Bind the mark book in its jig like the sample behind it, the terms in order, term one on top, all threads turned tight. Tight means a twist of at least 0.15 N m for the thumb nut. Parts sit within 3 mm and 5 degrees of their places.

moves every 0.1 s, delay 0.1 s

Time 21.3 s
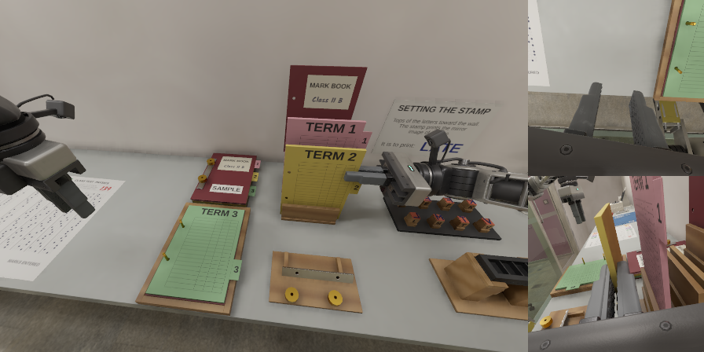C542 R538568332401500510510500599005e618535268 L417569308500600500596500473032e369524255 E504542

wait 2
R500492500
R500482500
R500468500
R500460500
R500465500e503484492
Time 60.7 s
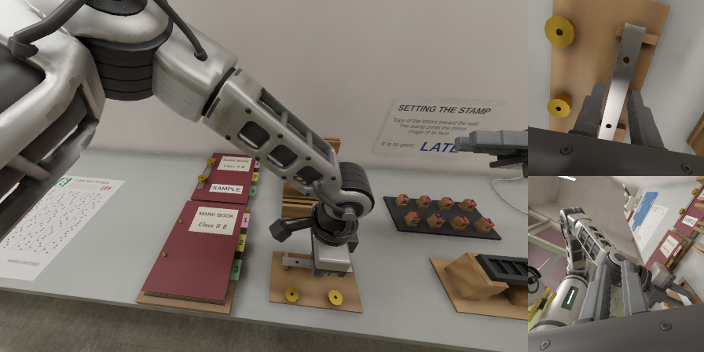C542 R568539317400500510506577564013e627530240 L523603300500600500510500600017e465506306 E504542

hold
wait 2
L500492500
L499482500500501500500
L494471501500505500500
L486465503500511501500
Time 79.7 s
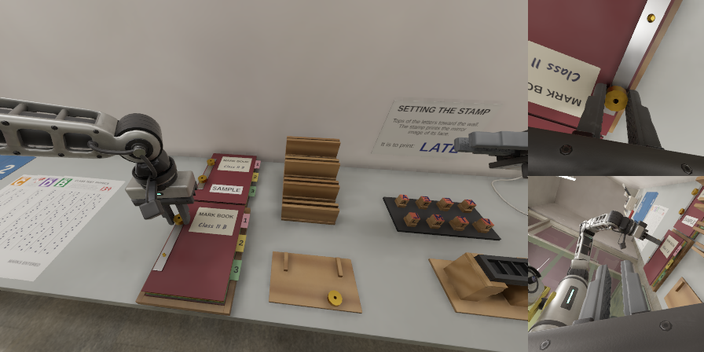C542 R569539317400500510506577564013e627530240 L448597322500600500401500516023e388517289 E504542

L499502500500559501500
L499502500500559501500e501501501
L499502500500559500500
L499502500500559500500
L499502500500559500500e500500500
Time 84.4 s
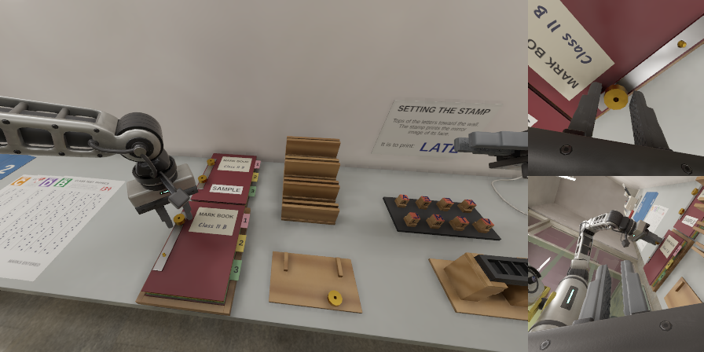C542 R569539317400500510506577564013e627530240 L448596322500600500421500439033e389516290 E504542

L500500500500442500500e501496500
L499500500500441500500
L500499500500445500500
L500499500500466500500
L500500500500488500500
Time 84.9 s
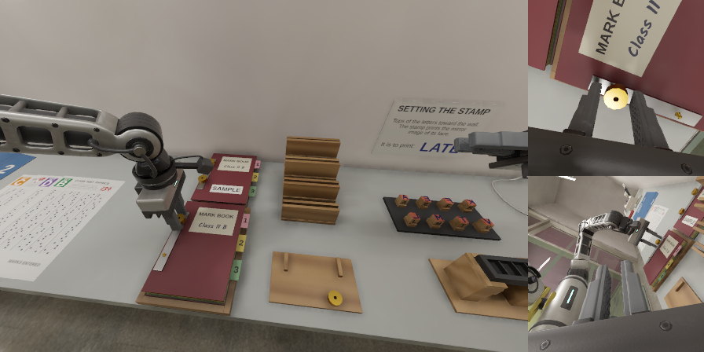C542 R569539317400500510506577564013e627530240 L448596322500600500512500401033e389515290 E504542

hold
hold
L500500500500525500468e502498501
L500500500500549500500
L500500500500558500500
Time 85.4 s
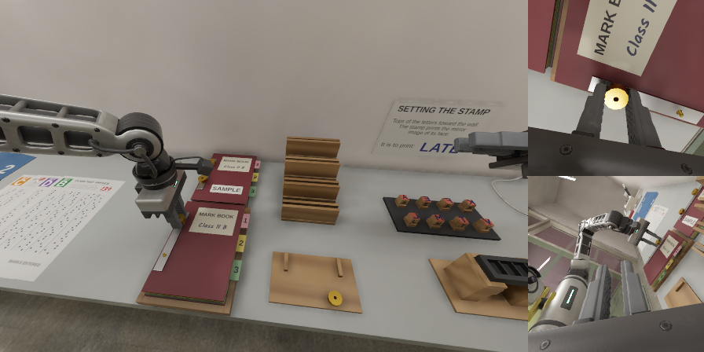C542 R569539317400500510506577564013e627530240 L448596322500600500491500400023e389515290 E504542

L500500500500559500500
L500500500500559500500e500500500
L500500500500559500500
L500500500500559500500
L500500500500559500500e500501500
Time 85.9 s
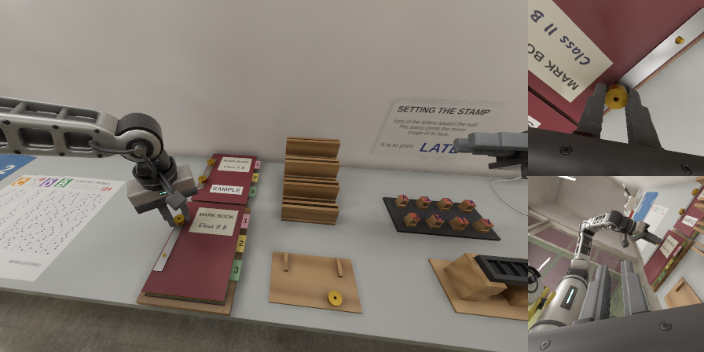C542 R569540317400500510506577564013e627530240 L448596322500600500407500463023e389516290 E504542

L499500500500559500500
L499500500500559500500
L499500500500558500500e500501500
L500500500500558500500
L500500500500559500500
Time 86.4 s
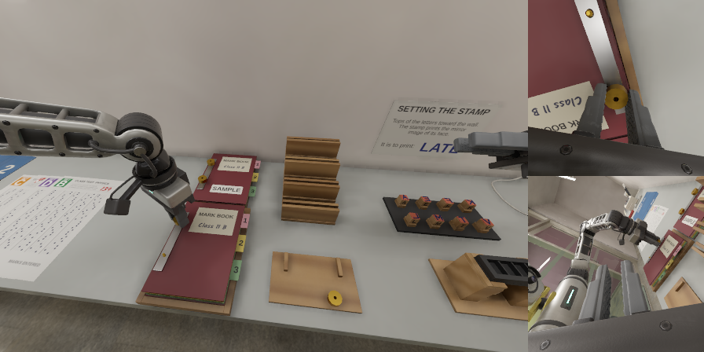C542 R569540317400500510506577564013e627530240 L448596322500600500425500566023e388517290 E504542

L500500500500559500500e500501500
L500500500500559500500
L500501500500559500500
L500501500500559500500e499501500
L500501500500559500500
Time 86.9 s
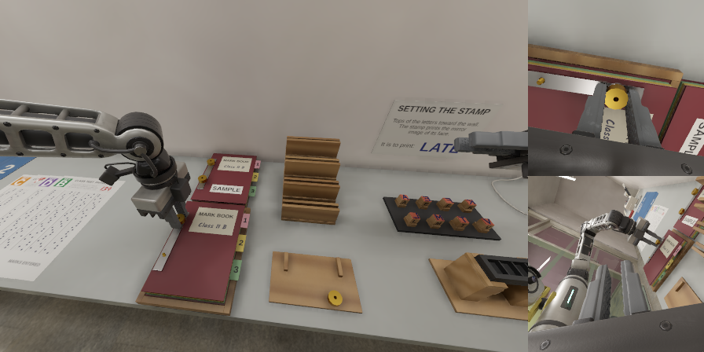C542 R569539317400500510506577564013e627530240 L448596322500600500527500596023e388518290 E504542

L500501500500559500500e500499500
L500501500500559500500
L500501500500559500500
L500501500500558500500e499502500
L500501500500558500500
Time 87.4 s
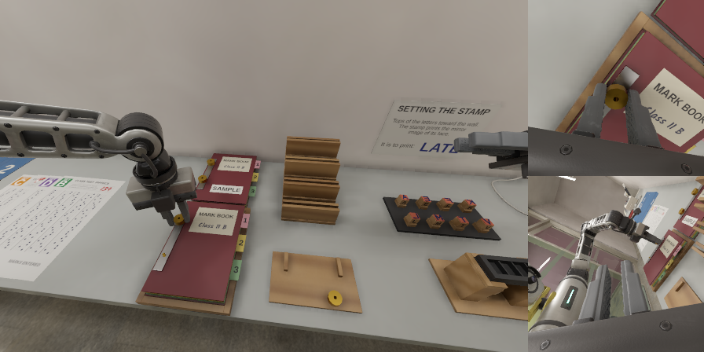C542 R569539317400500510506577564013e627530240 L448596322500600500600500508023e388519290 E504542

L500501500500559500500e500500500
L500501500500559500500
L500501500500555500500
L500501500500534500500
L500501500500512500500
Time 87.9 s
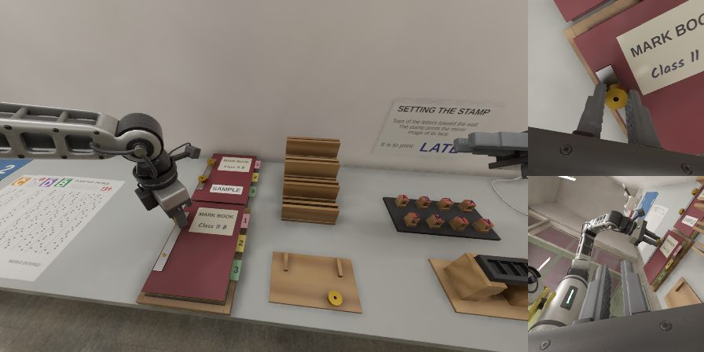C542 R569540317400500510506577564013e627530240 L448596322500600500567500425023e388520289 E504542

hold
hold
L500501500500475500510e502497501
L500501500500451500500
L500500500500441500500
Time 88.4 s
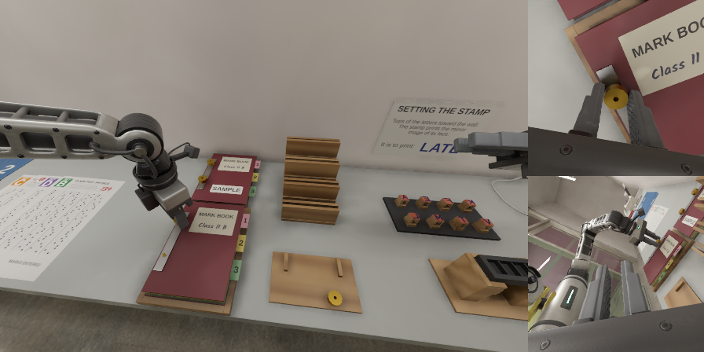C542 R569540317400500510506577564013e627530240 L448597322500600500580500440033e388519290 E504542

L500500500500441500500e500498500
L500500500500441500500
L500500500500441500500
L500500500500441500500e501497500
L500500500500442500500
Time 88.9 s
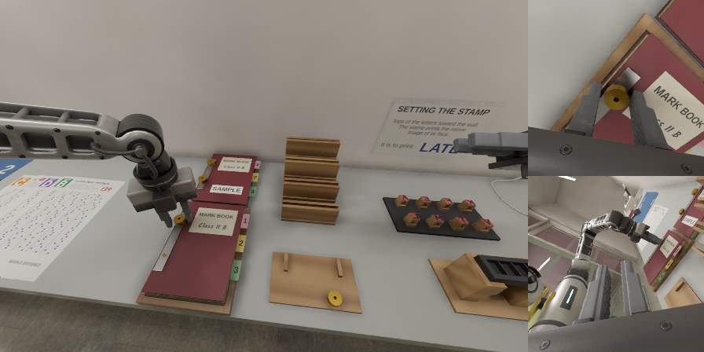C542 R569540317400500510506577564013e627530240 L448597322500600500584500555033e388519290 E504542

L501500500501442500500
L500500500501441500500e501497500
L500500500500441500500
L500499500500441500500
L500500500500441500500
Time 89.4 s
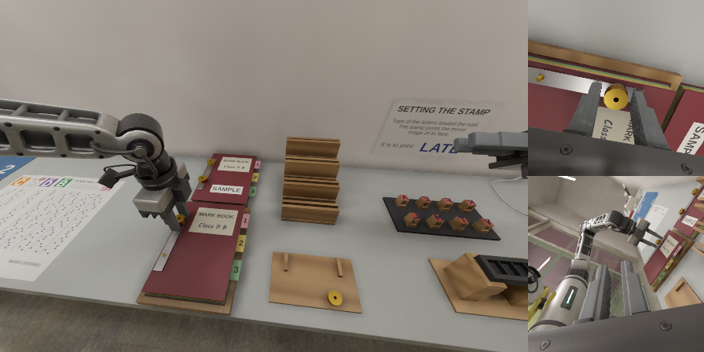C542 R569540317400500510506577564013e627530240 L448597322500600500499500600033e388518290 E504542

L500500500500442500500e500498500
L500500500500442500500
L500500500500441500500
L500501500500441500500e501498500
L500500500500441500500
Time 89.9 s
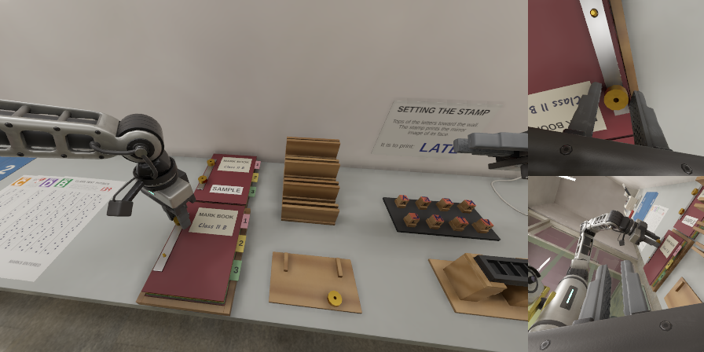C542 R569540317400500510506577564013e627530240 L448597322500600500410500544033e388518290 E504542

L500499500500441500500
L500500500500442500500e501497500
L500500500500442500500
L501500500500441500500
L500500500500441500500e502497501
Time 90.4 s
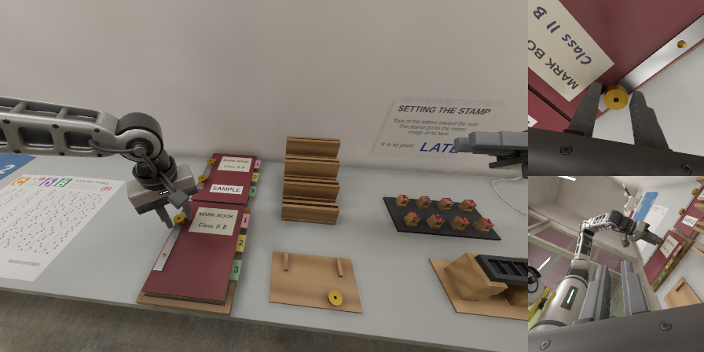C542 R569539317400500510506577564013e627530240 L448596322500600500420500440033e389516290 E504542

L499500500500441500500
L500500500500441500500
L500500500500446500500
L500500500500466500500
hold
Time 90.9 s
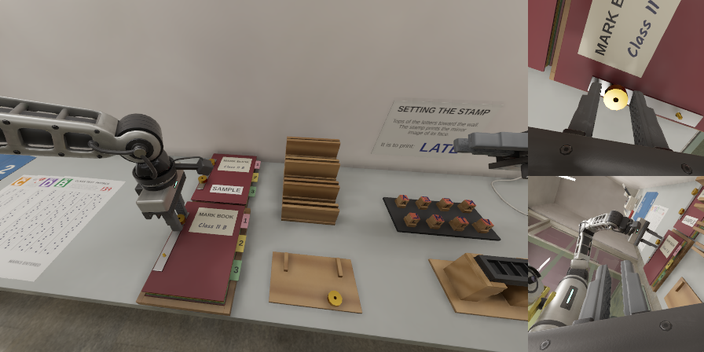C542 R569540317400500510506577564013e627530240 L448597322500600500511500401033e389516290 E504542

hold
hold
L500500500500524500468e501497500
L500500500500549500500
L500500500500558501500
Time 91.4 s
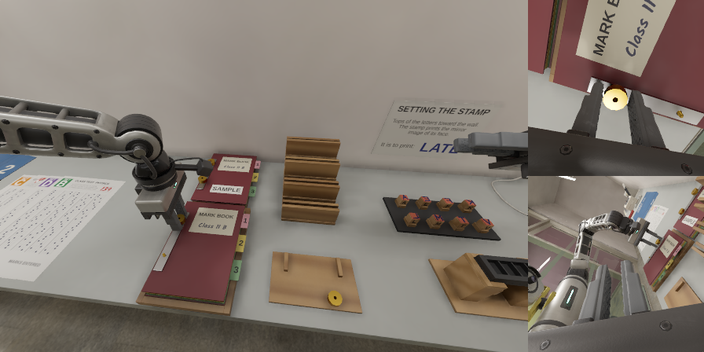C542 R569540317400500510506577564013e627530240 L448597322500600500491500400023e389515290 E504542

L500500500500559501500
L500500500500559500500e500500500
L500500500500559500500
L499500500500559500500
L499500500500558500500
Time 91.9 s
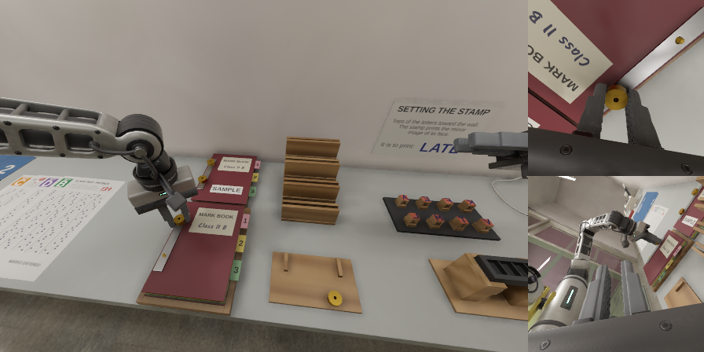C542 R569540317400500510506577564013e627530240 L448597322500600500407500464023e389516290 E504542

L499500500500558500500e499500499
L500500500500559500500
L500500500500559500500
L500500501500559500500e501500501
L500500501500559500500
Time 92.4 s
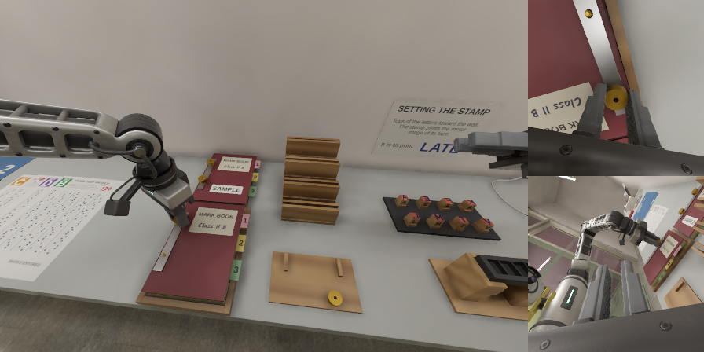C542 R569539317400500510506577564013e627530240 L448597322500600500434500575023e388518290 E504542

L500500501500559500500
L500500501500559500500e500501500
L500500501500558500500
L500500501500558500500
L500500501500559500500e501500501
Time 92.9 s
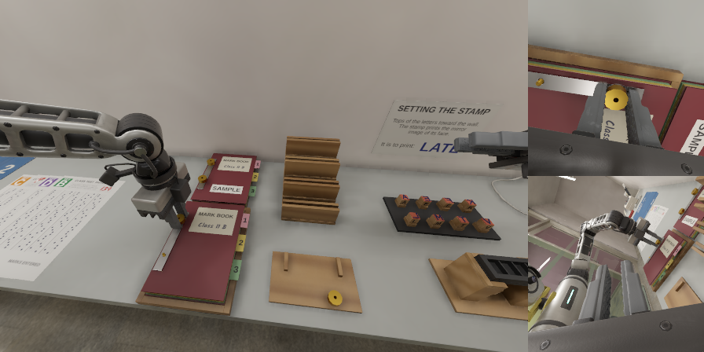C542 R569539317400500510506577564013e627530240 L448597322500600500537500593023e388519290 E504542

L500500501500559500500
L500500501500559500500
L500500501500559500500e500500500
L500500500500559500500
L500500500500558500500
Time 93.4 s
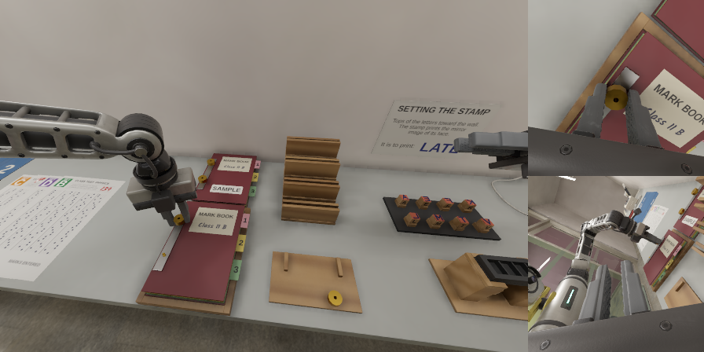C542 R569539317400500510506577564013e627530240 L448597322500600500598500519023e388519290 E504542

L500500500500558500500e500500500
L501500500500559500500
L501500500500555500500
L500500500500534500500
L500500500500512500500
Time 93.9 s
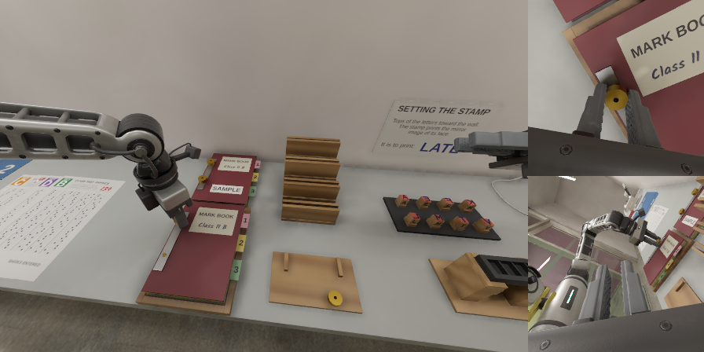C542 R569539317400500510506577564013e627530240 L448597322500600500567500426023e388520290 E504542

hold
hold
L500500500500476500510e502496501
L500500500500451500500
L500500500500442500500
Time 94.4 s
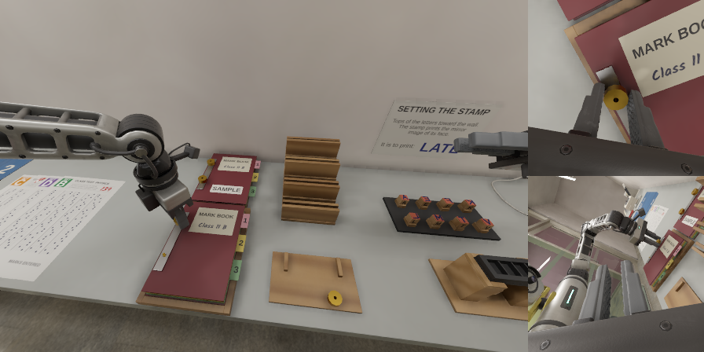C542 R569540317400500510506577564013e627530240 L448597322500600500580500441033e388519290 E504542

L500500500500441500500e500499500
L500500500500441500500
L500500500500441500500
L500500500500441500500e501497500
L500500500500442500500
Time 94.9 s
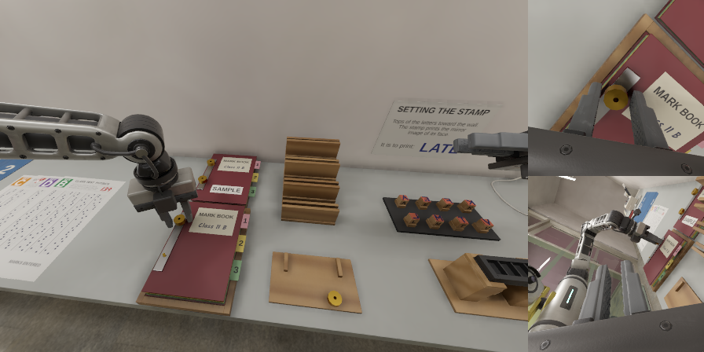C542 R569540317400500510506577564013e627530240 L448597322500600500589500546033e388519290 E504542

L500500500500442500500
L500500500500441500500e499498499
L500500500500441500500
L501499500500442500500
L500500500500442500500e500499500
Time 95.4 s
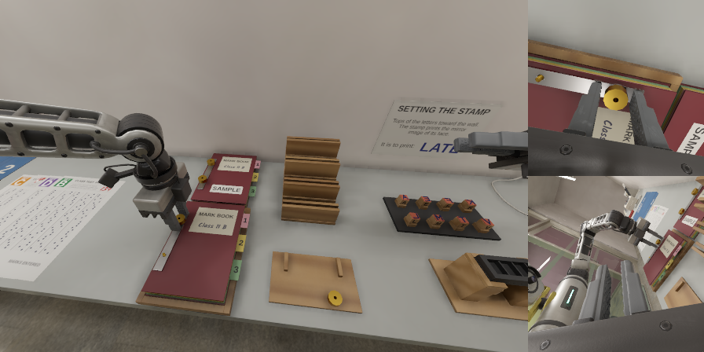C542 R569539317400500510506577564013e627530240 L448597322500600500499500600033e388518290 E504542

L500500500500441500500
L500500500500441500500e501497500
L500500500500441500500
L500500500500441500500
L500500499500442500500e501497500
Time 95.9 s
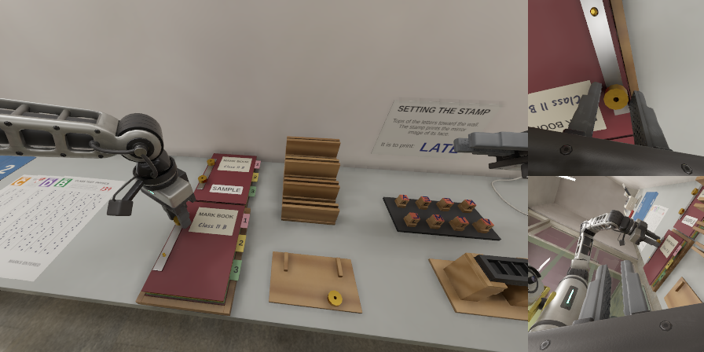C542 R569540317400500510506577564013e627530240 L448597322501600500410500544033e388517290 E504542

L500500499500442501500
L500499500500441501500
L500500500500441500500
L500500500500441500500e501497500
L500500500500441500500
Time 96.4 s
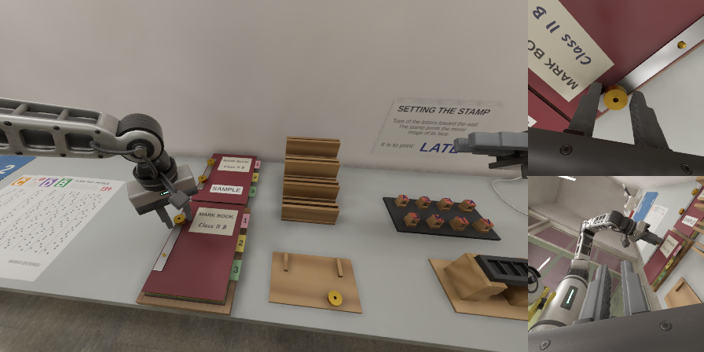C542 R569540317400500510506577564013e627530240 L448597322500600500420500439033e389517290 E504542

L500500501500442500500
L500500500500442500500e500498500
L500500500500445500500
L500500500500466500500
L500500500500488500500
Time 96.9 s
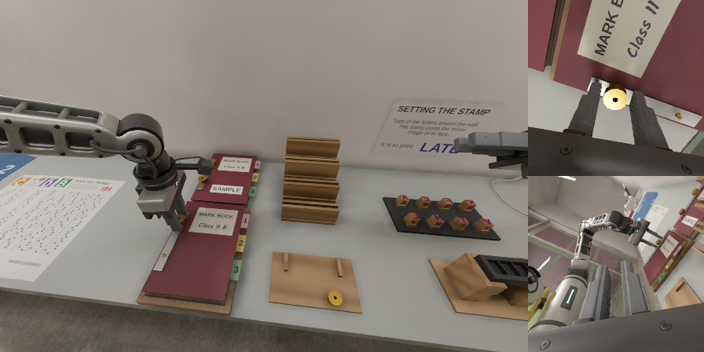C542 R569540317400500510506577564013e627530240 L448597322500600500514500401033e389516290 E504542

hold
hold
L500500500500525500468e500499500
L500500500500549500500
L499500500500558500500
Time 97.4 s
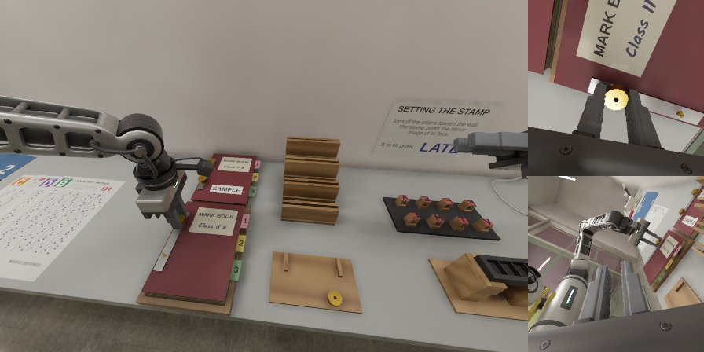C542 R569540317400500510506577564013e627530240 L448597322500600500491500400023e389516290 E504542

L499500500500559500500e499501499
L499500500500559500500
L499500500500558500500
L499500500500558500500e500500500
L499500500500559500500
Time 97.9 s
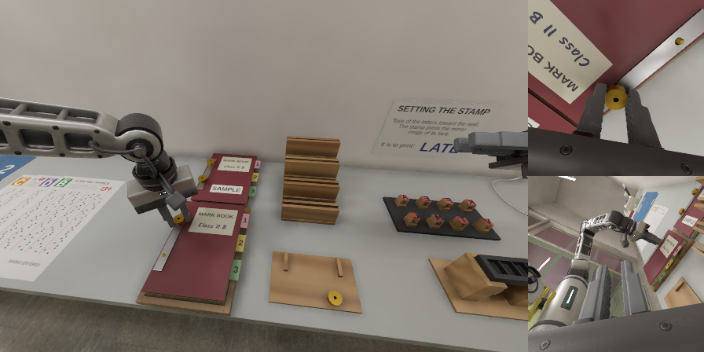C542 R569539317400500510506577564013e627530240 L448597322500600500407500463023e388517290 E504542

L499500501500559500500
L499500501500559500500e500501500
L499500501500559500500
L500500501500559500500
L500500501500558500500e501500501
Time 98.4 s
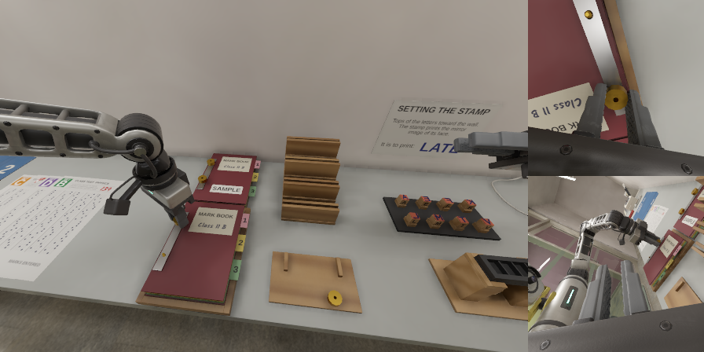C542 R569540317400500510506577564013e627530240 L448597322500600500426500567023e388517290 E504542

L500500501500558500500
L500500501500559500500
L500500501500559499500e499501499
L500500501500559499500
L500500501500559500500
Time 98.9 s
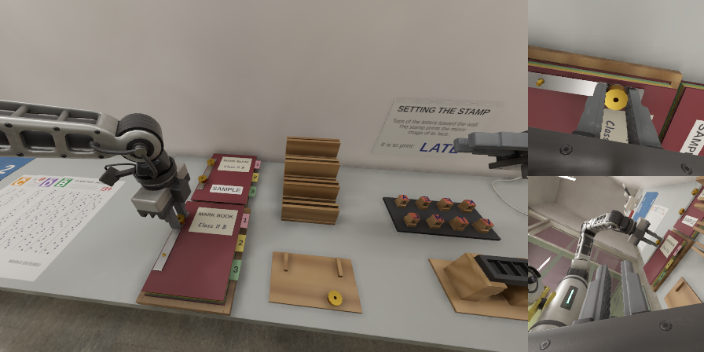C542 R569540317400500510506577564013e627530240 L448597322500600500527500596023e388518290 E504542

L501500501500559500500e501500501
L501500501500559500500
L501500501500558500500
L501500500500558500500e501500501
L501501500500559500500
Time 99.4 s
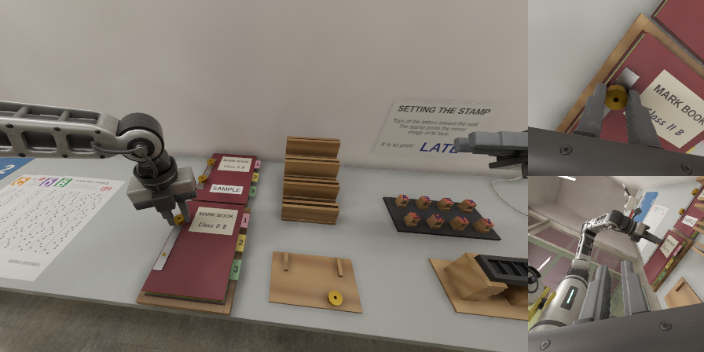C542 R569539317400500510506577564013e627530240 L448597323500600500598500520023e388519290 E504542

L501501500500559500500
L500501499500559500500e500500500
L500501499500555500500
L500501499500534500500
L500501499500512500500
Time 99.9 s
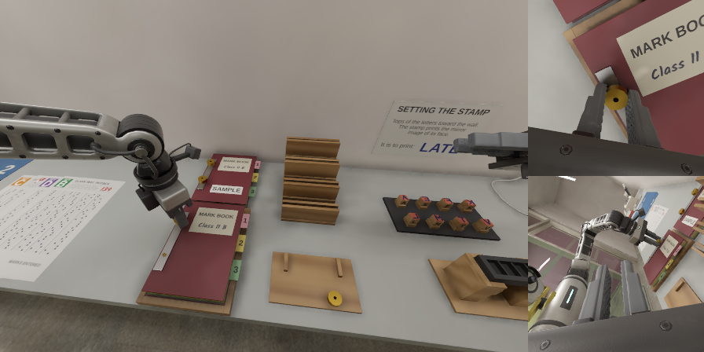C542 R569540317400500510506577564013e627530240 L448597322500600500567500426023e388519290 E504542

hold
hold
L500500499500477500510
L500500499500454500500e501498500
L500500500500445500500
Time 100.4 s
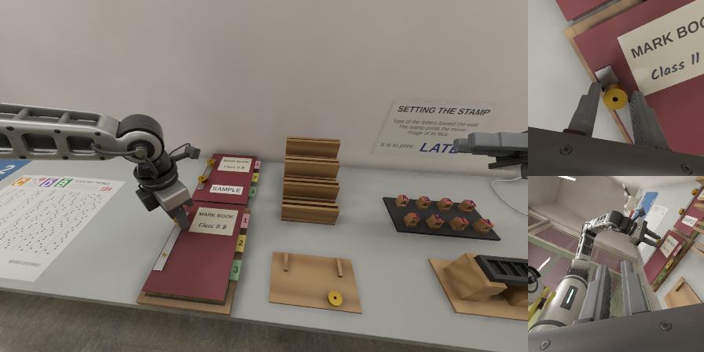C542 R569540317400500510506577564013e627530240 L448597322500600500585500448033e388519290 E504542

L500500501500445500500
L500500501500445500500e500498500
L500500500500444500500
L500500500500444500500
L500500500500445500500e500498500
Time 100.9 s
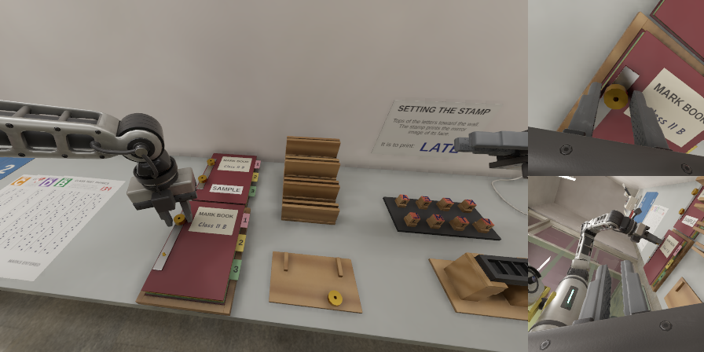C542 R569539317400500510506577564013e627530240 L448597322500600500592500538033e388519290 E504542

L500500500500445500500
L500500500500445500500
L500500500500445500500e499498499
L500500500500445500500
L500500500500445500500
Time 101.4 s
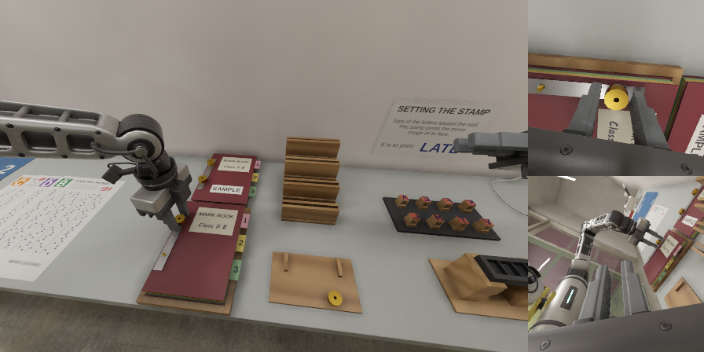C542 R569540317400500510506577564013e627530240 L448597322500600500503500600033e388518290 E504542

L500500500500444500500e499498499
L500500500501444500500
L500500500500445500500
L500500499500445500500e501497500
L500500500500445500500
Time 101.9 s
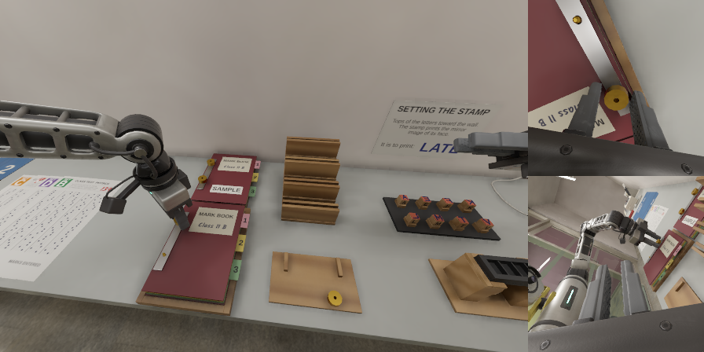C542 R569540317400500510506577564013e627530240 L448597322500600500421500561033e388518290 E504542

L500500500500445500500
L500500500500445500500e502498501
L500500500500445500500
L500500500500445500500
L500500500500444500500e500498500
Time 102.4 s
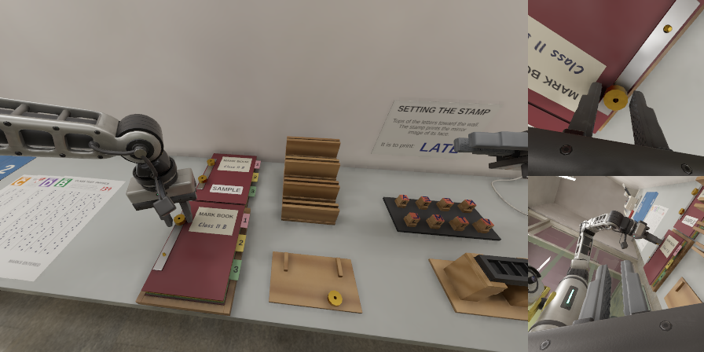C542 R569539317400500510506577564013e627530240 L448597322500600500407500463033e389517290 E504542

L500500500500448500500
L500500500500468500500
hold
L500500500500498500500
hold
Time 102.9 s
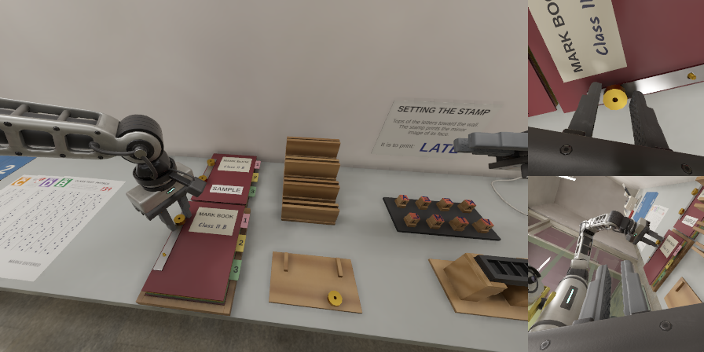C542 R569540317400500510506577564013e627530240 L448597322500600500445500417033e389517290 E504542

hold
L500500500500523500468
L499500500500545500500e501499500
L499500500500552500500
L499500500500553500500
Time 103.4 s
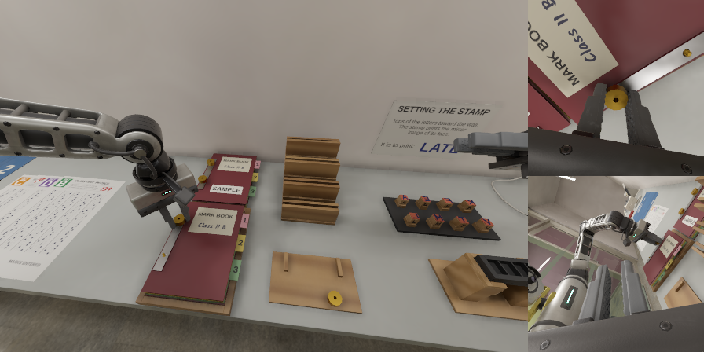C542 R569540317400500510506577564013e627530240 L448597322500600500415500447023e389516290 E504542

L499500500500553500500
L499500500500553500500e500500500
L499500501500553500500
L499500501500553500500
L499500501500553500500
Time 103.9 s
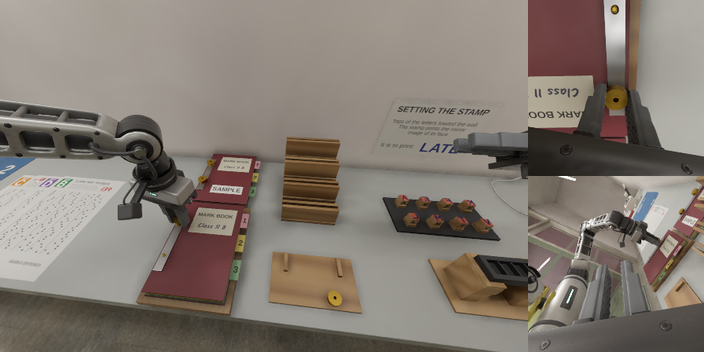C542 R569540317400500510506577564013e627530240 L448597322500600500414500552023e388518290 E504542

L499500501500553500500e502499501
L499500501500553500500
L500500502501553500500
L500500502501553500500
L500500502500550500500e501500501
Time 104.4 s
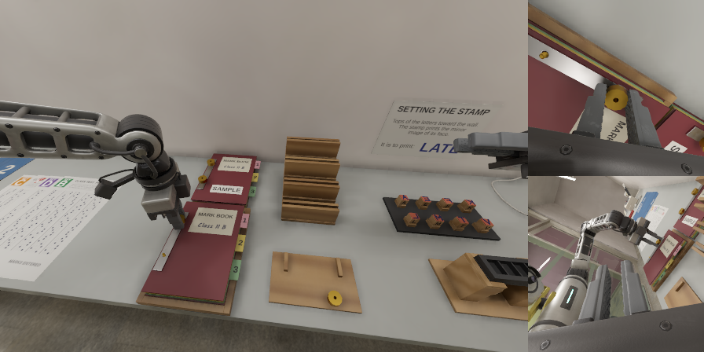C542 R569540317400500510506577564013e627530240 L448597322500600500487500599023e388518290 E504542

L500500502500531500500
L500500501501511500500
hold
hold
L500500501500524500500
